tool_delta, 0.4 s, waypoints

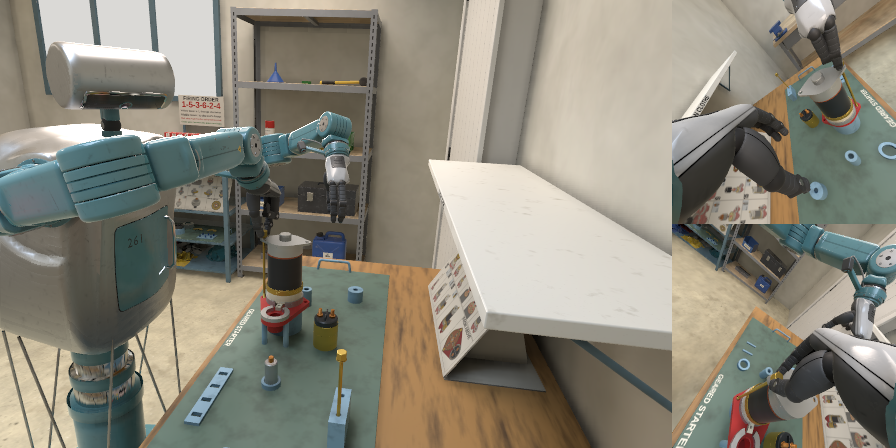R -142 291 870, 1 100 2, 39 -3 92, 1, tips 17 36 124, 16 59 125, 7 45 62. L 7 279 998, 1 100 0, -19 0 98, 71, tips 16 -4 124, 24 -90 125, 7 -90 125. Base. Camera 1327, 1 30 96, 100 -4 0

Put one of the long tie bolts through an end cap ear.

R501499501500498589499t502516494i503483493m500500500 L500500500t500500500i500500500m500499500 B500500500
